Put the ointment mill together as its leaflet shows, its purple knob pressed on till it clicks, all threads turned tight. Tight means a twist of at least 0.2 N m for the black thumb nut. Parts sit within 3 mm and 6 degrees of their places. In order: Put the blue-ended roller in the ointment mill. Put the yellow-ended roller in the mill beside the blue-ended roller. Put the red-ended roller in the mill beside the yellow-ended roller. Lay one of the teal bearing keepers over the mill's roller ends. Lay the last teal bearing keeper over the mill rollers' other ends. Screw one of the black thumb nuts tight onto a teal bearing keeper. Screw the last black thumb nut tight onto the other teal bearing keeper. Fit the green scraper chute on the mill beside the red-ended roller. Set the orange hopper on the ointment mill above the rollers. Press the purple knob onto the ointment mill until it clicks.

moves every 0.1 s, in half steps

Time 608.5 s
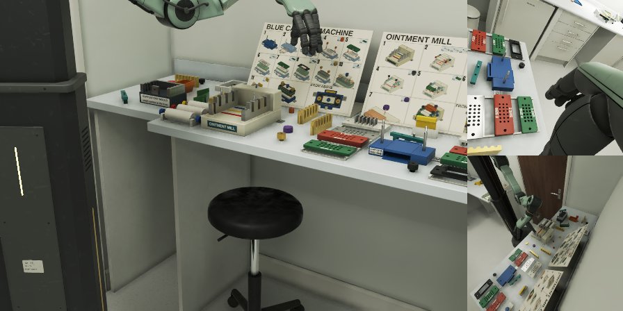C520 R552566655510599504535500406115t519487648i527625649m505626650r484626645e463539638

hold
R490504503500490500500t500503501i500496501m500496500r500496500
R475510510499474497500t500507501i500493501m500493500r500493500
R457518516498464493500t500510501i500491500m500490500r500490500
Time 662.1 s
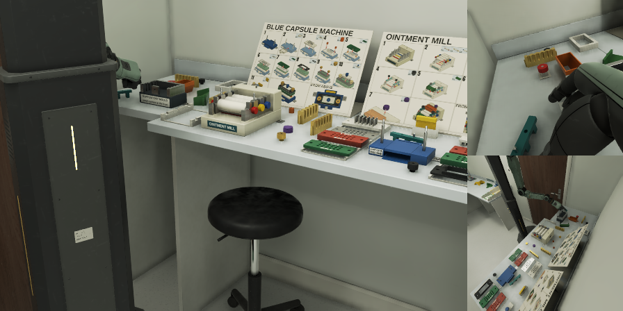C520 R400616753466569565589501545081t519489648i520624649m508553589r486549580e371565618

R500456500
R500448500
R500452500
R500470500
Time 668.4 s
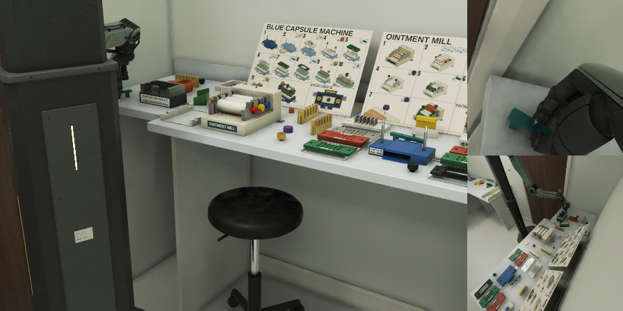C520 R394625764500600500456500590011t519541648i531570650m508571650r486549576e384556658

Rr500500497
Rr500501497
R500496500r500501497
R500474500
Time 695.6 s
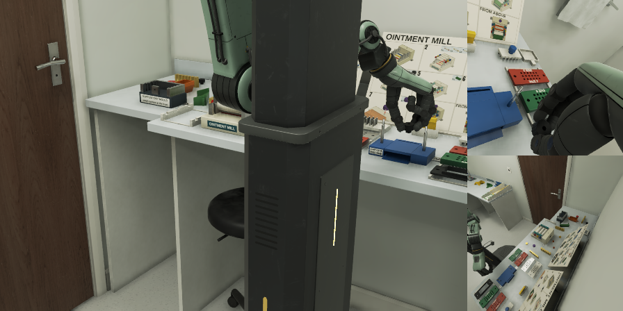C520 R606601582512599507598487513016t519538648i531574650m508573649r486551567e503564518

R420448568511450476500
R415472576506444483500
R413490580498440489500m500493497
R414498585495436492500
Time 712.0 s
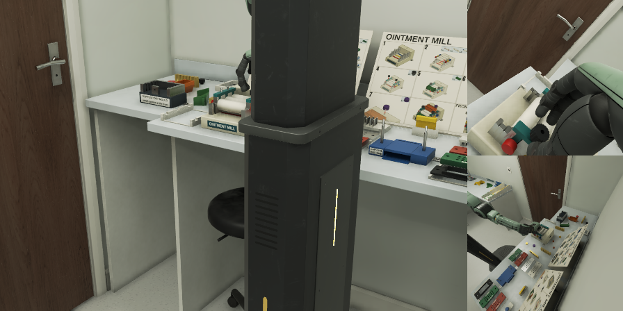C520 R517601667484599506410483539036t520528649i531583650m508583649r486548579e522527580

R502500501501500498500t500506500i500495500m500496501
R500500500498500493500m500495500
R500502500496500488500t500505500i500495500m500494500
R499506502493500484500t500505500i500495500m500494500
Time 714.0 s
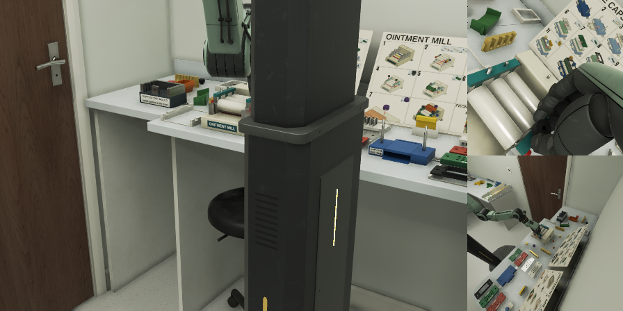C520 R517602667499600500532500595014t519540648i531574650m508572649r486550568e498554552

R499500502498560499500
R499500502498562499500
R499500502501564498500
R499500502501566498500
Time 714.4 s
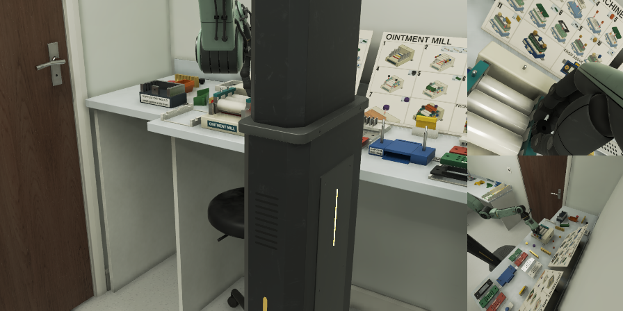C520 R516602667500600501571500570014t519539648i531573650m508572649r486552567e493552557

R500500500498568499500
R499500502497568501500
R500500500498568499500
R500500500500566500500t507530488
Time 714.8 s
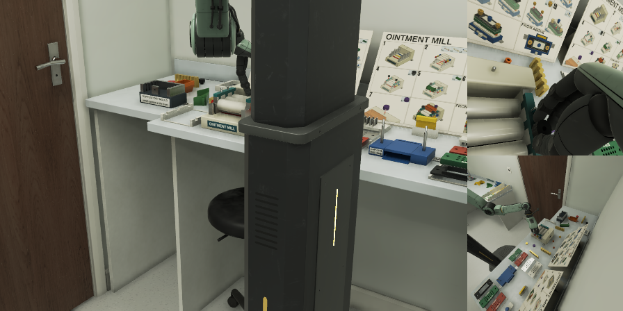C520 R516602667500600501596500526014t517539648i531573650m508573649r486552567e489545569

R500500500500562500500
R503500499497554501500
R503500499497544501500t511529489
R501500498499540502500
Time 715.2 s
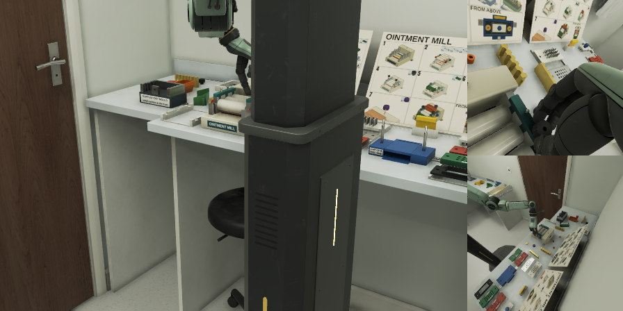C520 R516602668500600500599500486014t514539648i531572649m509574650r486552568e488533582

R501498498500538500500t513530488
R501498498500524500500
hold
hold
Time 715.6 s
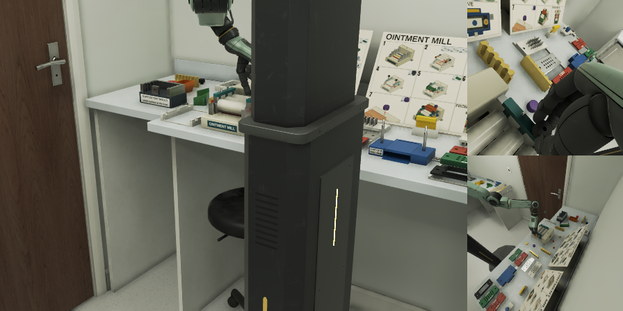C520 R516602668500600500595500469015t514540648i531572649m509574650r486552568e488525589

Rt515530488m498484493
Rt512523492i498490496m499488495
Rt504508498i499496499m500496499
Rt499500500i500501500m501500500
R501500498500500500500t500499500m500501500
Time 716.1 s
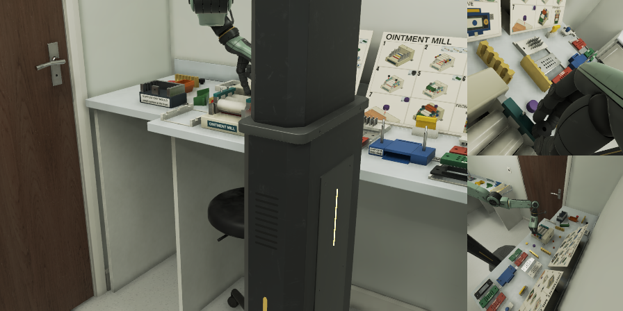C520 R516602668500600500595500469017t513538648i531573650m509574650r486552567e488525589

Ri500501500m500501500
Rt501500500i500501500m500501500
R500500500499496502500t501498500i500503500m500503500
R500500500499480502500t503495500i499506500m500505500r500498503
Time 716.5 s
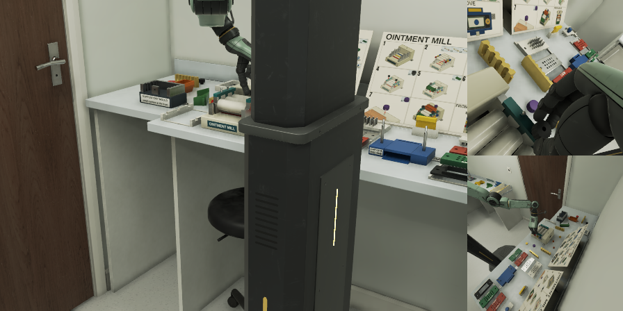C520 R516602668499600500596501473022t514535648i531576650m509577650r486552568e488525588

R500500500500466500500t504495500r500497507
R499500497501460498500t504498500m500502500r500497508
R499498497501454498500r500499507
R499500497502446501500r500500505
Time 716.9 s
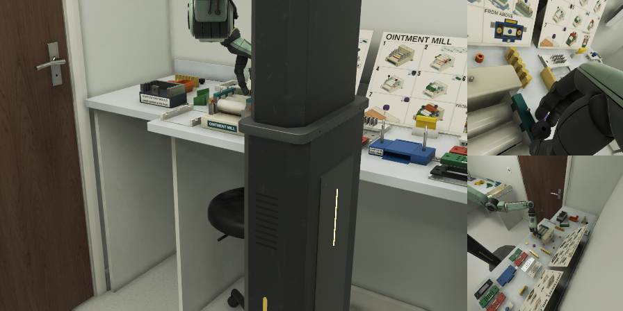C520 R516602667500600500600500506029t518532648i531580650m509580650r486549577e488538577

R501500498502440501500t501500500r500500503
R501502498500436500500
R500500500500432500500
R500500500502430501500r500500501
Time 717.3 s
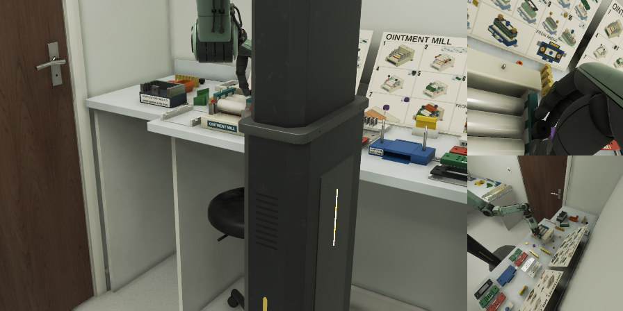C520 R516602667500600499585500553029t519532648i531580650m509580650r486549579e491549563

R501502498502432501500
R501502498502434501500
R500500500502436501500
R502500501500438500500
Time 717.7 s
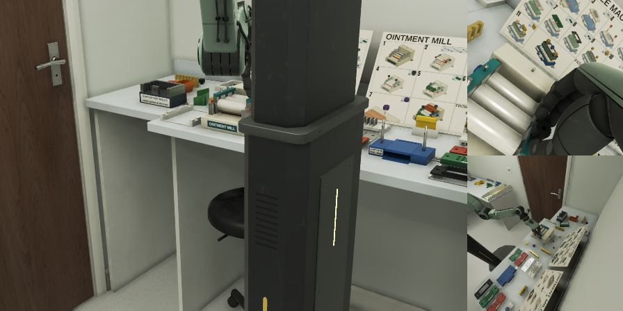C520 R516602667500600500549500587029t519532648i531580650m509580650r486549580e495554554

R503500499499442502500
R501502498501442503500
R500502500501442503500
R500502500499442502500
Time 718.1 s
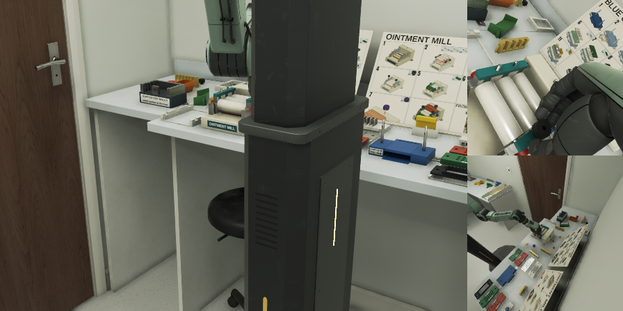C520 R517602667500600500507500600029t519532648i531580650m509580650r486549580e500554552

R502500501500440500500m499500500
R502500501500454500500
R502498501499478502500
hold
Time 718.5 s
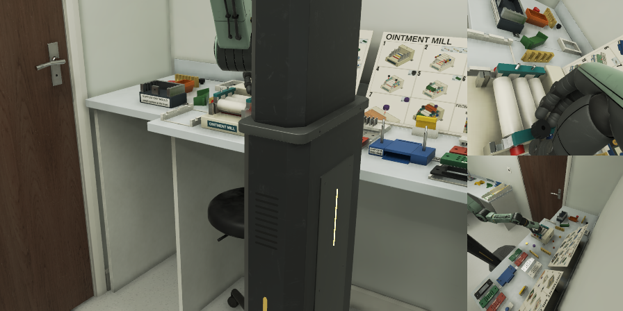C520 R517602667500600500479500598029t519532648i531580650m508580650r486549580e504552556

R498500499
hold
hold
Ri500499500m500498500
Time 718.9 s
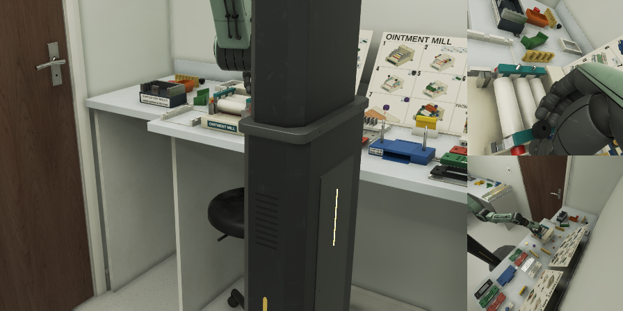C520 R517602667500600500480500598029t519532648i531580650m508580650r486549580e504552556

Rt500504500i500496500m500495500
R500500500500502500500m500495500
R500500500500506500500i500496500m500495499
R499500497500528500500t500503500i500496500m500495500
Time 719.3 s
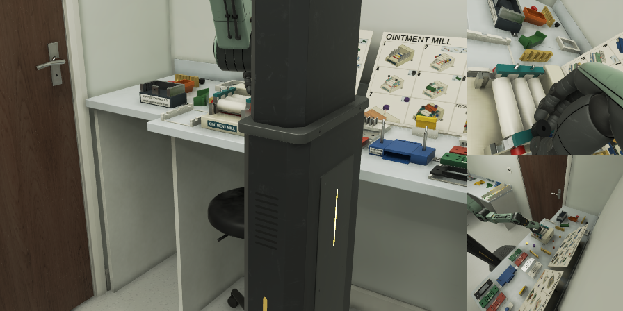C520 R517602667500600500485500599020t519536648i531576650m508574650r486549580e504552556

R499500497500550500500t500503500i500496500m501495500
R498500499500558500500t500503500i500501500m501500500
R499500497501560498500t501505499i499497499m500496498r500500499
R499502497501560498500t504520494i498490497m499489495r500500497
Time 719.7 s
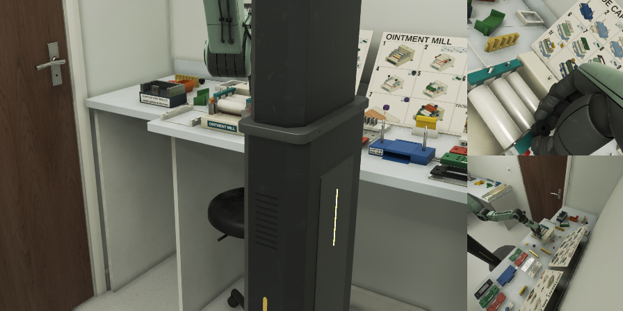C520 R517602667500600501528500596018t517538648i531575650m509574650r486549579e499554552

R498500499500560500500t506532487i497483494m498482491r500500496
R497500501498558499500t508535485i497482493m498481490
R497498501499536497500i497481493m499482491r500500497
Rt512534486m500483492r500500497
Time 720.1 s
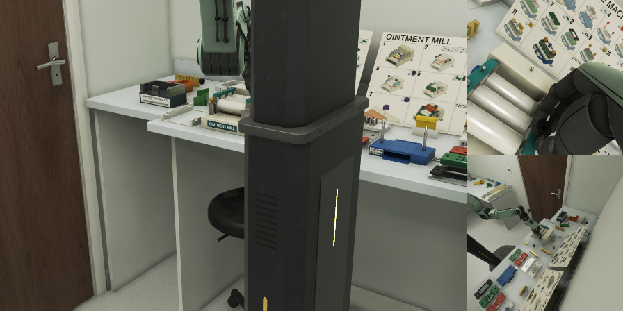C520 R516602667500600500557500582012t512540647i531572649m507571649r486549575e495554554

R502498501500502500500t514534486i497483494r500500497
Rr500501497
R500498500500504500500
R500498500500520500500t515534485r500501497
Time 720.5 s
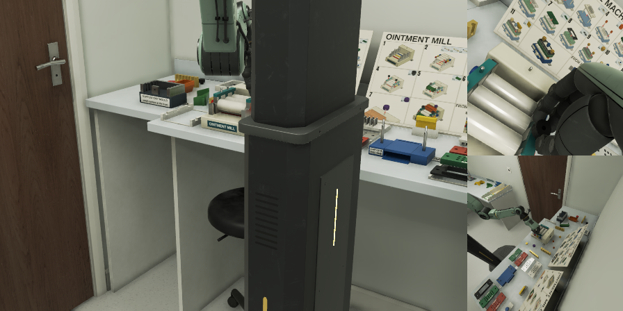C520 R516602667500600501558500581012t513540647i532572649m507571649r486550572e494554554

R499500502498538499500
R499500502498546499500t516534485i496483493r500501497
R500498500500544500500
R501498498500528500500
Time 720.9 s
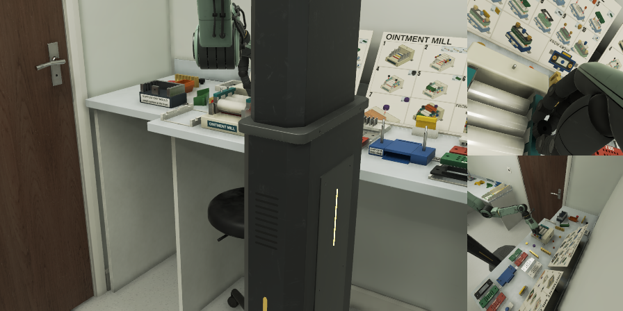C520 R516602667500600501581500559012t512541647i532570649m507572650r486551568e492551559

Rt518534486m500481491r500501499
hold
hold
Rt514527490i496488495m498485493
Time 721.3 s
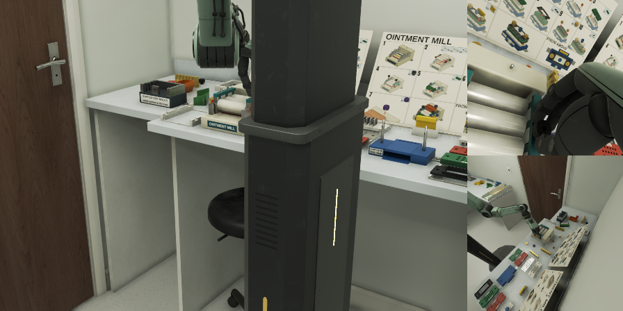C520 R516602667500600501581500558012t513540647i532570649m509573650r486552567e491551560

Rt505509498i498496499m499495498
R501496498t500499500i500501500m500501500
R501496498500500500500
Ri500501500
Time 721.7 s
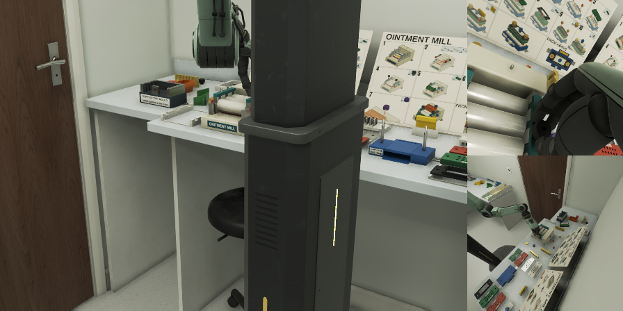C520 R516602667500600501581500558016t512538647i533572649m508575650r486552567e491551560

R501494498t501500500m500500499
R501480498t501498500i500502500m500502500
R501466503500504500500t503493500i499507499m500506499r500498504
R506458524507504498500t505491501i499511500m500508500r500497507
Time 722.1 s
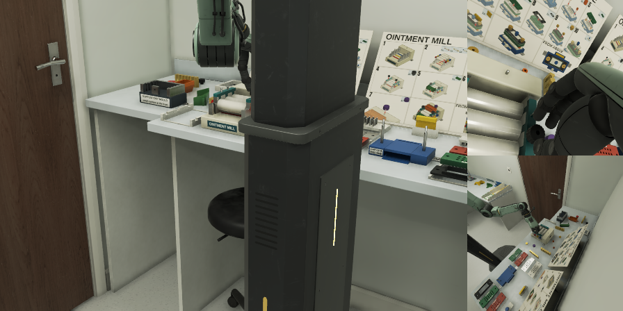C520 R517597668500600501582499557025t515534648i532577649m508579649r486550570e491550560

R509458549516502498500t504494501i498507501r500497508
R513468565530504494500t503497501r500499507
R515482568542504492500t502500500r500500505
R510490557538502495500
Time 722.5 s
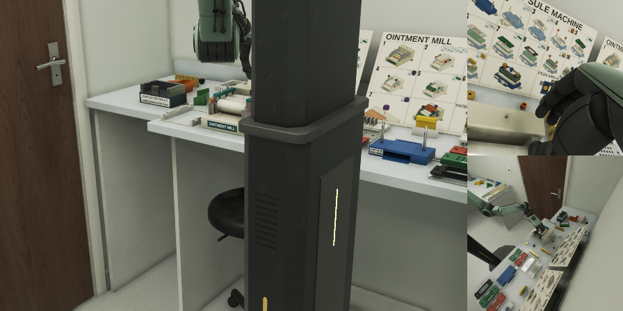C520 R520591683504597524583483553034t519529648i531583650m508583650r486548578e492549563

R507492543527502497500r500500502
R505494526516502498500
hold
hold
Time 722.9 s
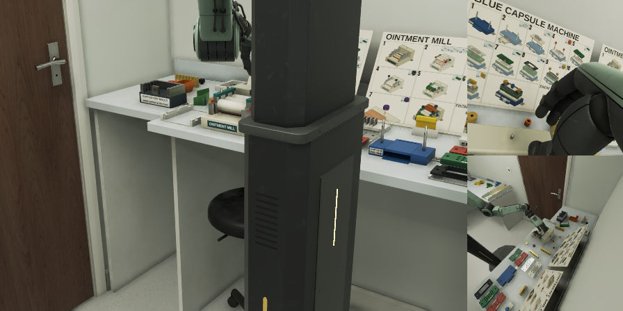C520 R521590688506594533584477550034t519530648i531582650m508583650r486548580e492548564

hold
hold
R500500500
hold
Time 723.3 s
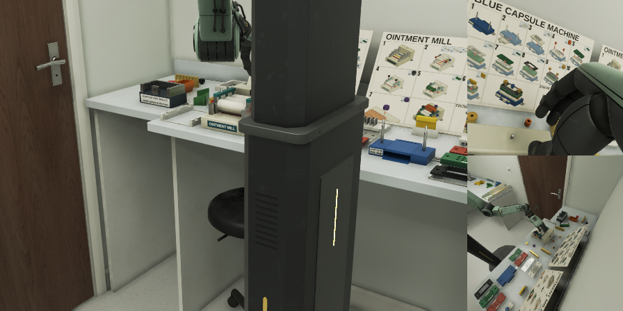C520 R521590688506594533583477550034t519530648i531582650m508583650r486548580e492548564

B504500499
B510500497
R497500501 B515500495
B520500494
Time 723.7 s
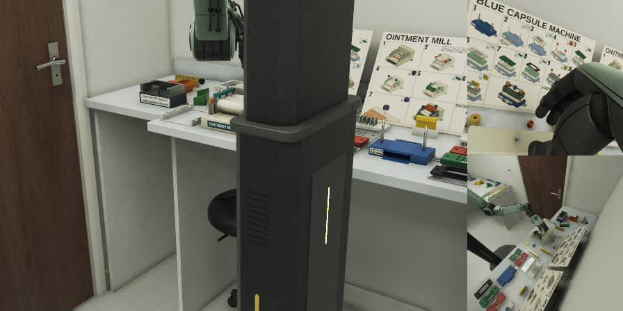C520 R519590690506594534584477550034t519530648i531582650m508583650r486548580e489548566

B525500493
B529500492
B533500490
B538500489
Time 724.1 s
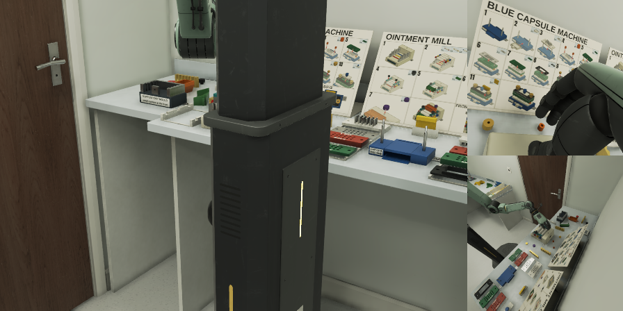C520 R513590698507594533585477547034t519530648i531582650m508583650r486548580e481548574

B543499488
B547499487
B550499487
B552499487
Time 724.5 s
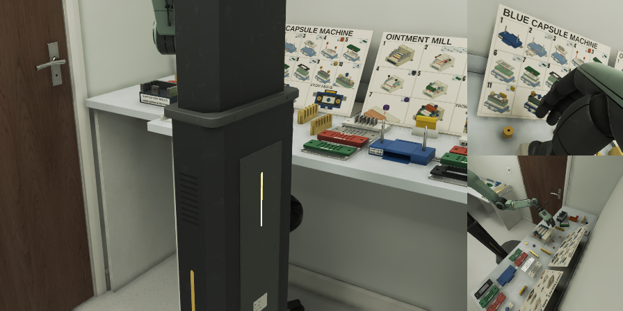C520 R504590710508594533587477544034t519530648i531582650m508583650r486548580e467548587

B555499485
B558499485
B561499484
B563499483
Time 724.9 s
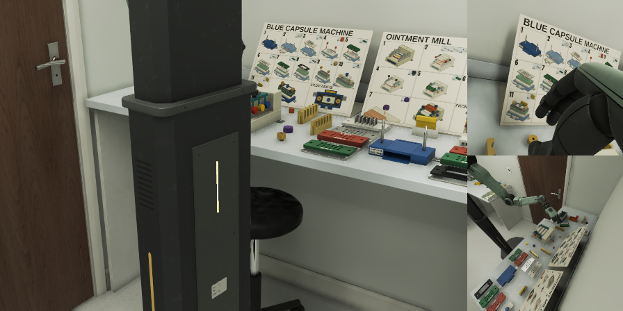C520 R494590725510594533589477539034t519530648i531582650m508583650r486548580e451548604

B564499483
B565499483
B565499482
B566499482
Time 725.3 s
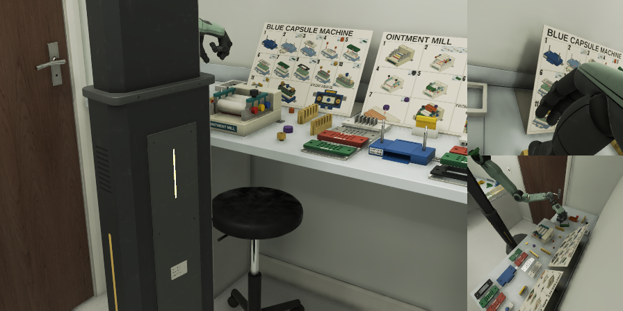C520 R483590743512594532591477534034t519530648i531582650m508583650r486548580e434548623

B566499482
B566499482
B564499482
B563499483
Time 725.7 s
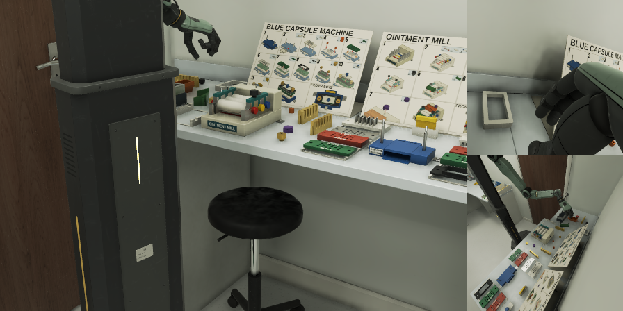C520 R473590761513594531593477529034t519530648i531582650m508583650r486548580e418548644

B561499483
B560499484
B557499485
B555499486
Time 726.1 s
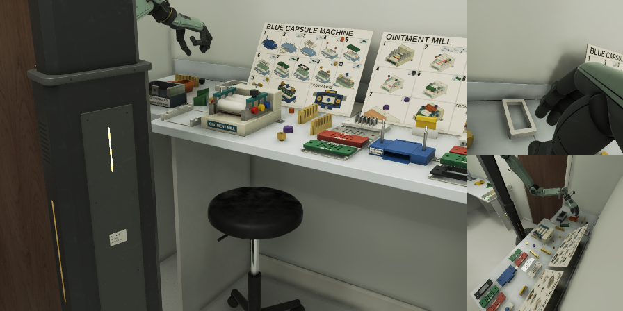C520 R466590777515594530594477525034t519530648i531582650m508583650r486548580e405548664

B552499486
B548499487
B544499488
B540499490
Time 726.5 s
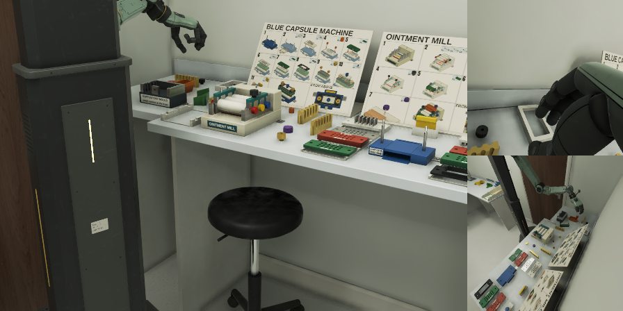C520 R461590791516594530595477521034t519530648i531582650m508583650r486548580e394548681

B536499491
B532500493
B528500494
B522500494
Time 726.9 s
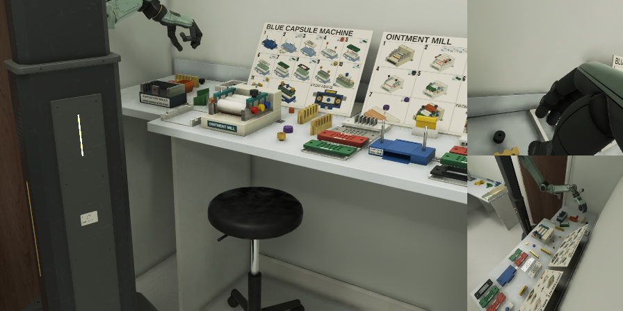C520 R457590800517594529595477519034t519530648i531582650m508583650r486548580e388548693

B517500494
B513500496
B508500497
hold
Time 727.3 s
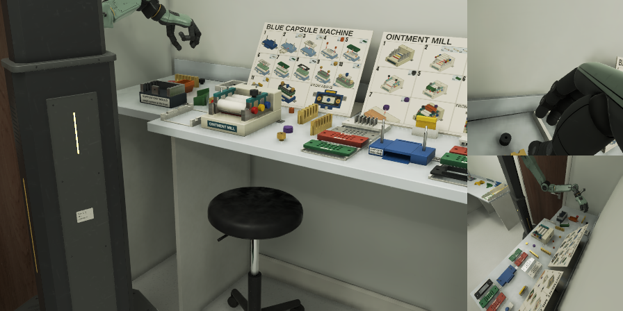C520 R455590804517594529596477518034t519530648i531582650m508583650r486548580e385548697

hold
hold
hold
hold
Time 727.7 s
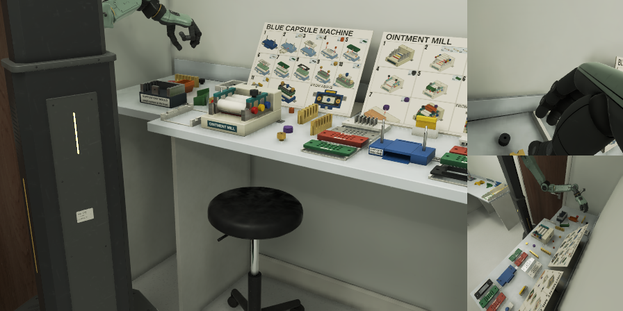C520 R456590803517594529596477518034t519530648i531582650m508583650r486548580e385548697

hold
hold
hold
hold
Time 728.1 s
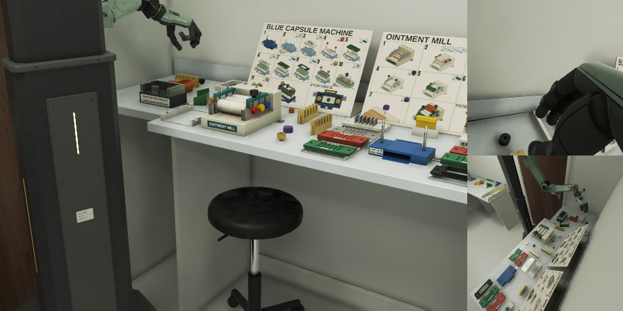C520 R456590803517594529596477518034t519530648i531582650m508583650r486548580e385548697

R500498500e500510500
Re500516500
Re500516500
Re501516503
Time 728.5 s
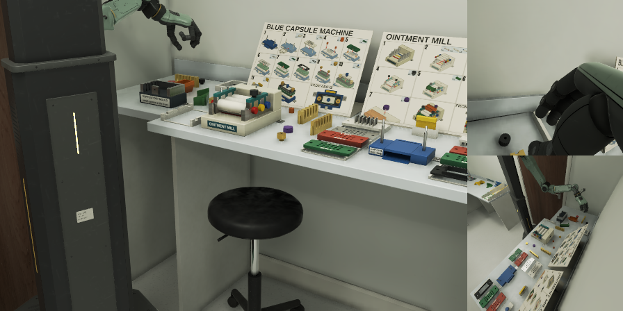C520 R456590803517594529596477518034t519530648i531582650m508583650r486548580e385551698

Re501520503
Re501522503
Re501524503
Re501526503
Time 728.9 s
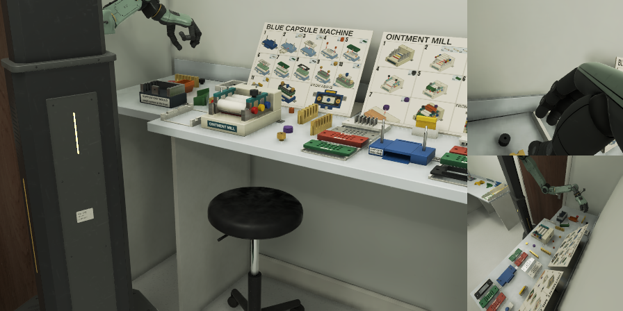C520 R456590803517594529596477518034t519530648i531582650m508583650r486548580e385555698

Re502530505
Re502530505
R500498500e502532505
Re503532508
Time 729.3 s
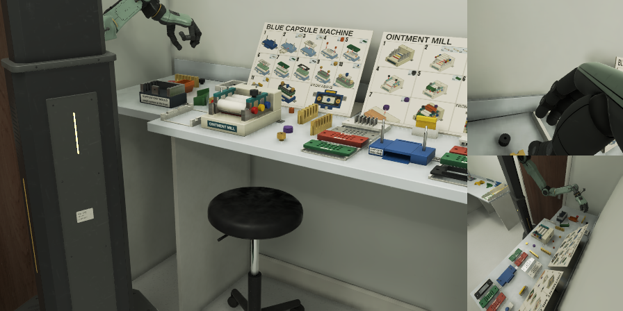C520 R456590803517594529596477518034t519530648i531582650m508583650r486548580e386562699

Re503534508
R500498500e503534510
Re505534510
Re505534510
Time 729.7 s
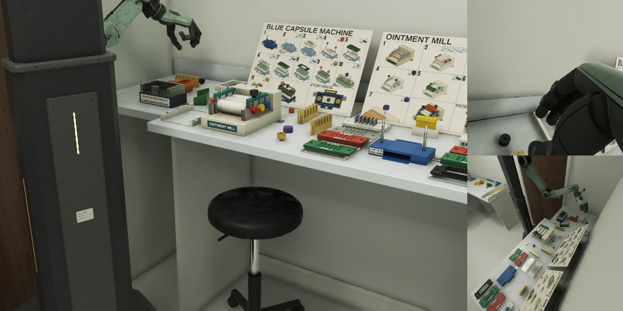C520 R456590803517594529596477518034t519530648i531582650m508583650r486548580e387570701

Re505532510
Re505530510
Re504530512
Re506530513
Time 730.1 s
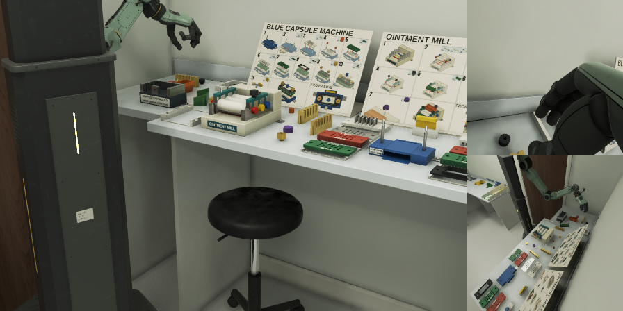C520 R456590803517594529596477518034t519530648i531582650m508583650r486548580e388577703

Re506530513
Re506528513
Re506528513
Re506528513
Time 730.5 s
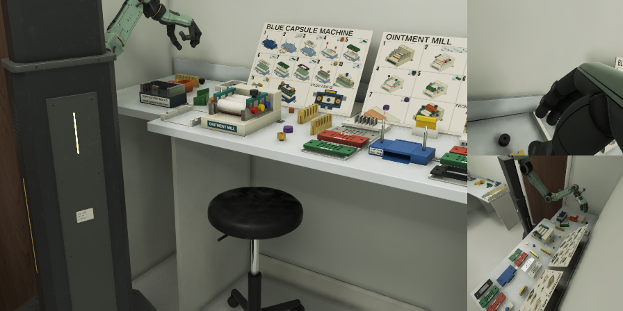C520 R456590803517594529596477518034t519530648i531582650m508583650r486548580e389583706

Re505528515
Re507526516
R500500500e507526516
Re507526516
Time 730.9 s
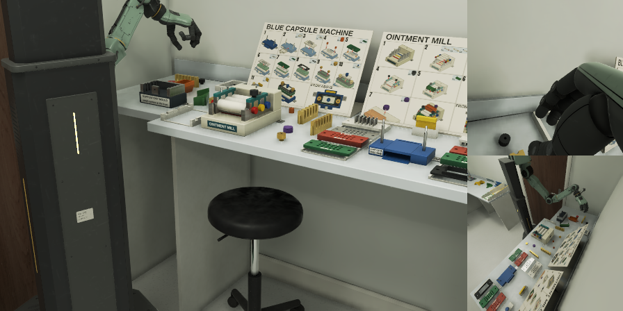C520 R456590803517594529596477518034t519530648i531582650m508583650r486548580e390589709

Re507526516
Re507524516
R500500500e507522516
Re505522515
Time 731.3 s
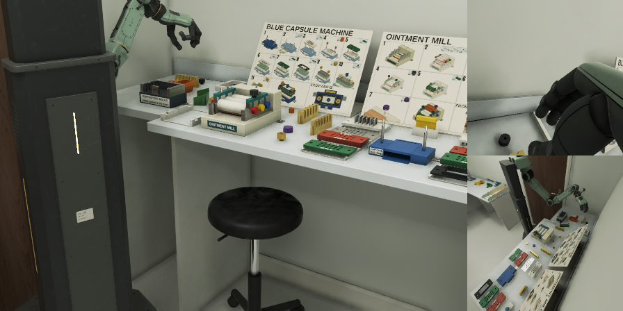C520 R456590803517594529596477518034t519530648i531582650m508583650r486548580e391595713

Re506518513
Re505514510
Re503512508
Re502510507
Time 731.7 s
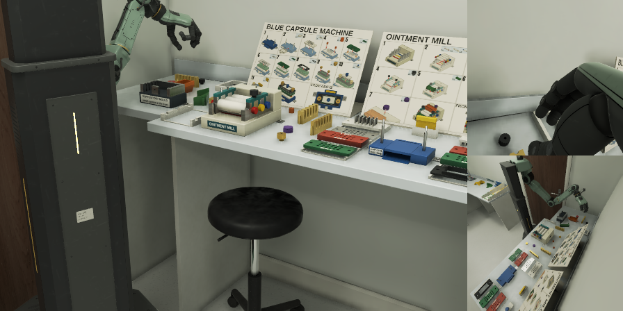C520 R456590803517594529596477518034t519530648i531582650m508583650r486548580e392598715

Re502508505
hold
R500502500e501506503
Re501506503
